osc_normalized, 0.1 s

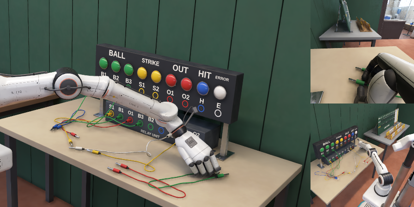R 748 -608 1, 46 -22 -86, -43 -90 0, 11, tips 25 43 155, 25 89 157, 9 62 105, -14 57 94, -31 56 85. Base. Camera -639 -1308 755, 77 56 -30, 60 -80 7

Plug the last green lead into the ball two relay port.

[0.000, 0.000, 0.000, 0.000, 0.000, 0.000, 0.83, 0.000, 0.000, 0.000, 0.000, 0.000, 0.000, 0.000, 0.000, 0.000, 0.000, 0.000, 0.000, 0.000, 0.000, 0.000, 0.000, 0.000, 0.000]
